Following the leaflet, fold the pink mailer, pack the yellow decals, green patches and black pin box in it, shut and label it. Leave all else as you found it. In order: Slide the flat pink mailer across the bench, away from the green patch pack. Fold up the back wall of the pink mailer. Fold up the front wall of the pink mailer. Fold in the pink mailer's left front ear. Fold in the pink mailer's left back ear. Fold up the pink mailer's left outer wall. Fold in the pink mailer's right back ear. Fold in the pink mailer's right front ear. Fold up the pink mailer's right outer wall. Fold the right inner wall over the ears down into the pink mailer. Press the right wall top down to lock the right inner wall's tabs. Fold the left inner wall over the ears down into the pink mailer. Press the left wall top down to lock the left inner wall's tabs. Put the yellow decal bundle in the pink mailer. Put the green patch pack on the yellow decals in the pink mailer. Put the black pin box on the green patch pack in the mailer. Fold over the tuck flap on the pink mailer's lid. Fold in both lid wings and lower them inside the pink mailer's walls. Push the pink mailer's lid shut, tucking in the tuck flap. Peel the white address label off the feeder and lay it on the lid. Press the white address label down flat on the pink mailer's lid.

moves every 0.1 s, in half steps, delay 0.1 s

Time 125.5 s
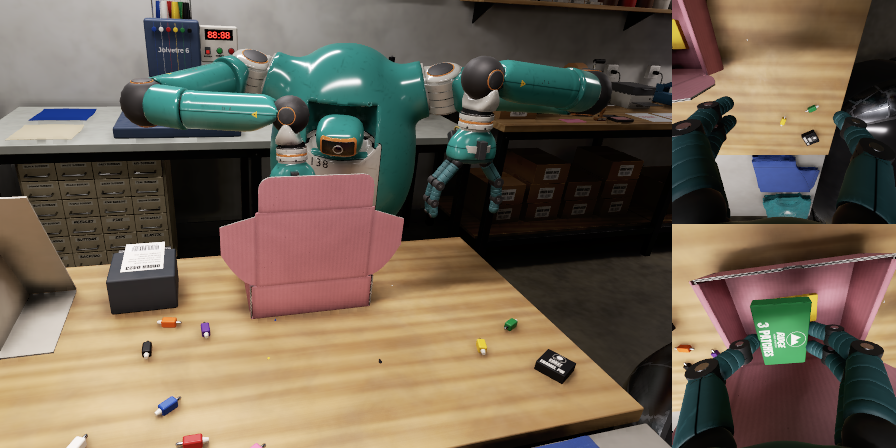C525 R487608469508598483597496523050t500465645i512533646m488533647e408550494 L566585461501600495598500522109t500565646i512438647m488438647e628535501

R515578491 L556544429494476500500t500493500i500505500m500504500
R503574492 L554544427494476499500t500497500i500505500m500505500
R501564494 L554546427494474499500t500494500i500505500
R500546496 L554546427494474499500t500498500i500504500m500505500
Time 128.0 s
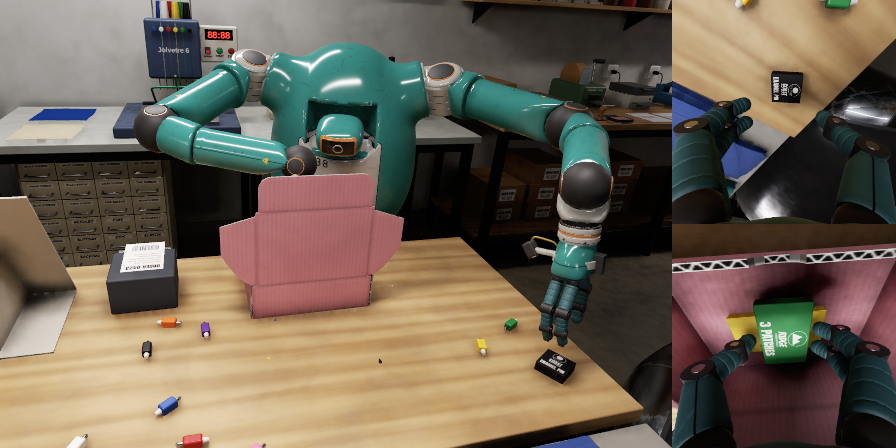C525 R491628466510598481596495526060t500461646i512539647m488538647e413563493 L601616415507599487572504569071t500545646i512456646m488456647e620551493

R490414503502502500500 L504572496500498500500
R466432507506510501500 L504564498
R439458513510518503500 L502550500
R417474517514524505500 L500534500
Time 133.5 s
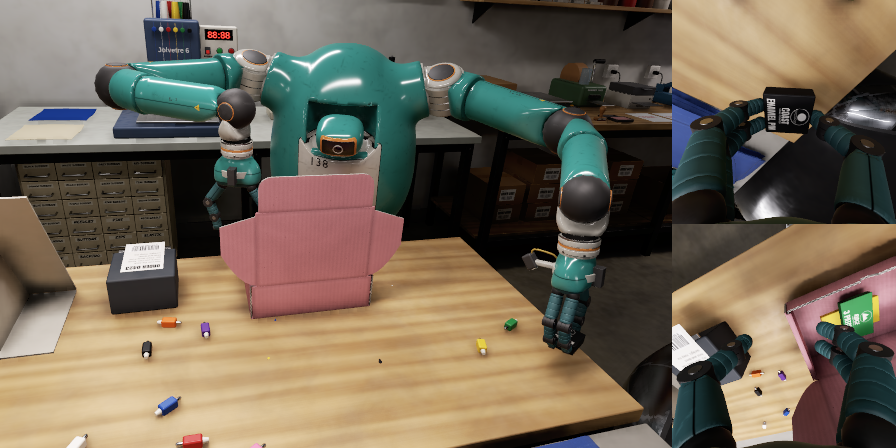C525 R457605473500600500600500492071t500455645i512543647m488543647e390546508 L601620414507599487571504570045t500536645i512473646m488473646e620553492

B492485514
B489480520
B487475524
B485471528
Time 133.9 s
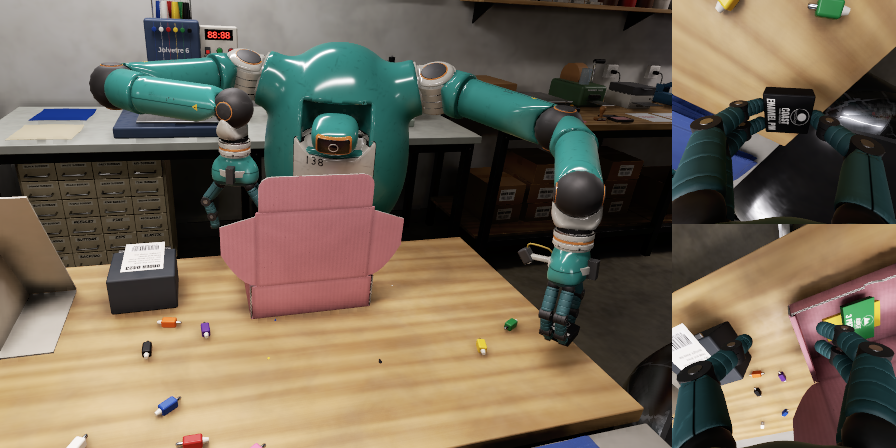C525 R455605475500600500600500496071t500455645i512543647m488543647e387546507 L602620421507599487569504573045t500536645i512473646m488473646e617553500

B483468532
B481465534
B481464535
B481463536
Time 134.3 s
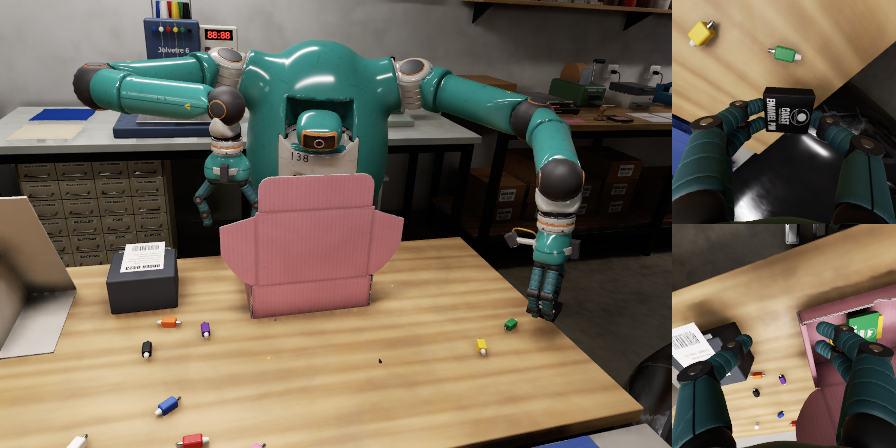C525 R451605478500600500600500504071t500455645i512543647m488543647e380546504 L602620436508599488563504578045t500536645i512473646m488473646e609553519

B481464535
B482466533
B484469530
B486473527
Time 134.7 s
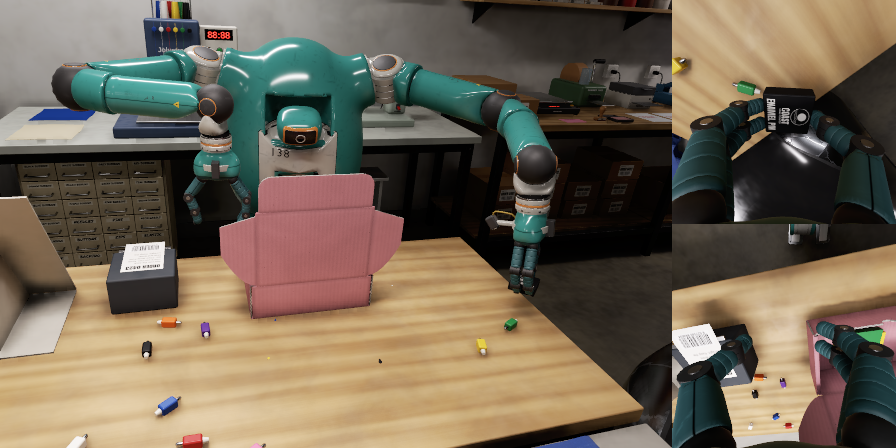C525 R444605482500600500599500516071t500455645i512543647m488543647e372546499 L599620458510599489553504585045t500536645i512473646m488473646e599553539

B488478522
B490483517
B493488512
B497494507
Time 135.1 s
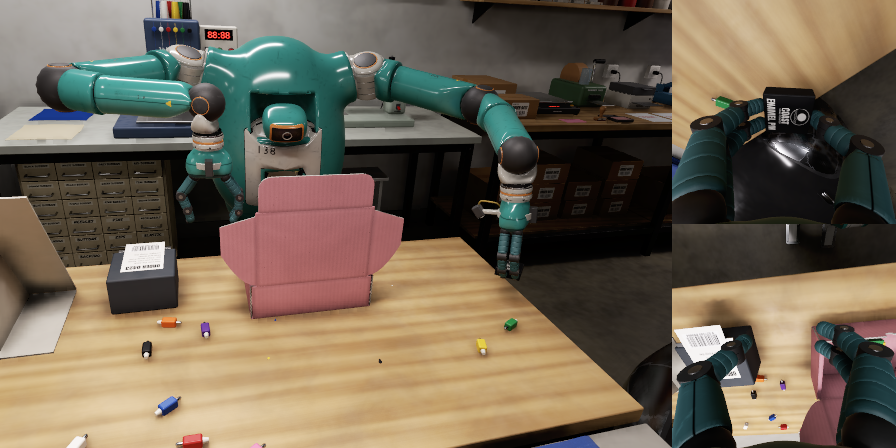C525 R440605484500600500597500522071t500455645i512543647m488543647e367546496 L596620471510599490547504588045t500536645i512473646m488473646e590553551

hold
hold
hold
hold
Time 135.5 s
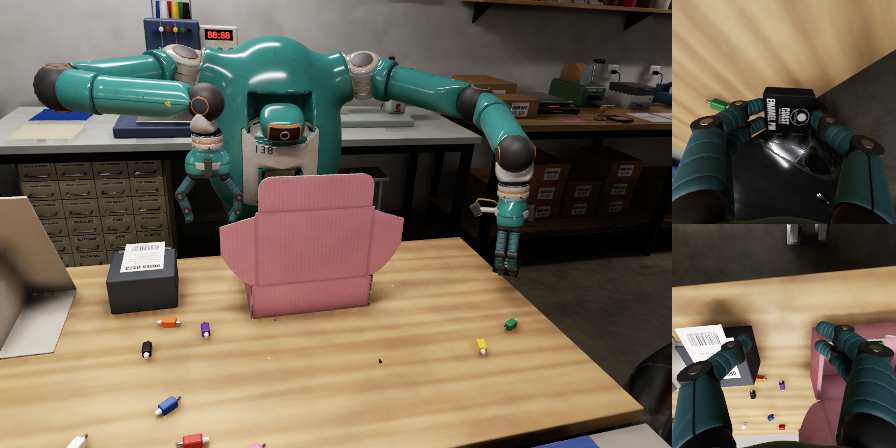C525 R440605484500600500597500524071t500455645i512543647m488543647e366546495 L596620473510599490546504589045t500536645i512473646m488473646e589553553

hold
hold
hold
L475498502500506500500
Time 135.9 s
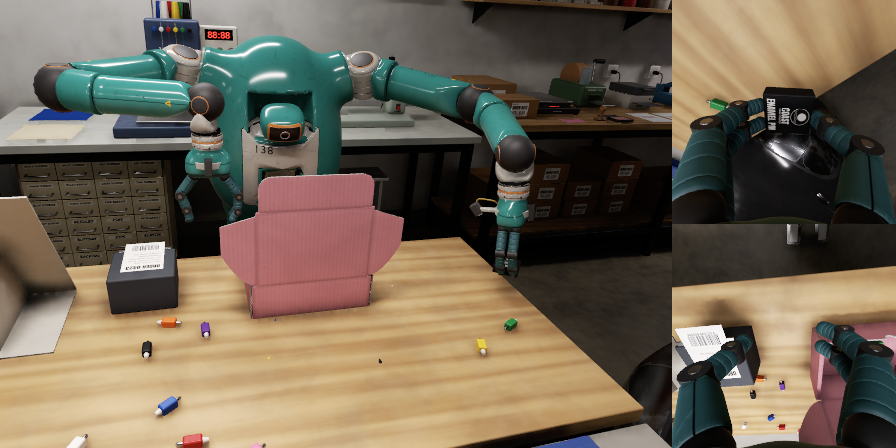C525 R440605484500600500597500524071t500455645i512543647m488543647e366546496 L596620473511599490546504589045t500536645i512473646m488473646e589553553

L445494505500512500500
L418492507500518500500
L403490510500520500500
L395490510500522500500
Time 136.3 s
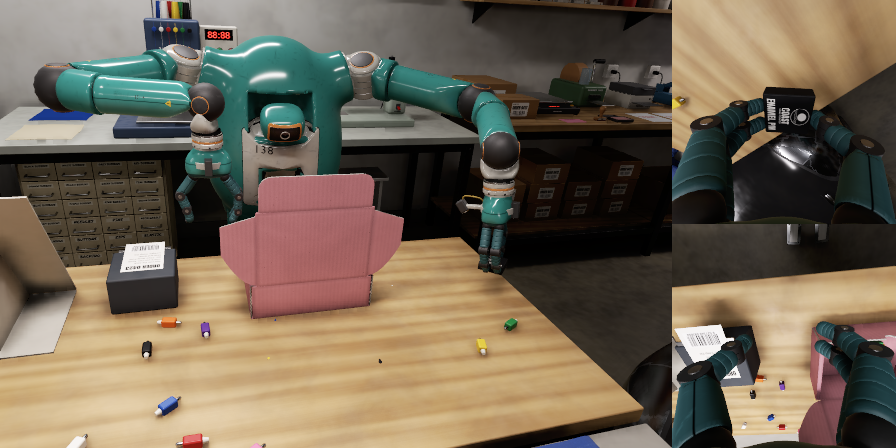C525 R440605484500600500597500524071t500455645i512543647m488543647e366546495 L586619474510599489553504585045t500536645i512473646m488473646e590553554

L395488508500524500500
L395486508501524502500e488494481
L395482508501522502500e485492476
L396480506502522500500
